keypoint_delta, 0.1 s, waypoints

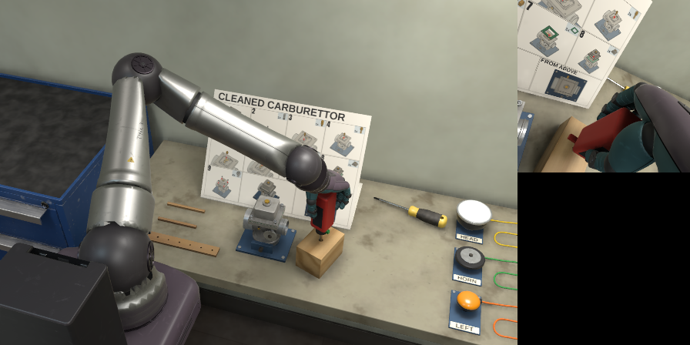R 139 923 951, 0 100 0, 61 0 79, 36, tips 16 20 124, 20 71 125, 4 71 125, -13 71 122, -28 68 109. Base. Camera 1097, 0 65 76, 100 0 0

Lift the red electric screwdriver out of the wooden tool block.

R499475500510499510493499489t502534489i500481495m500491497r500495499l500500500 B500500500
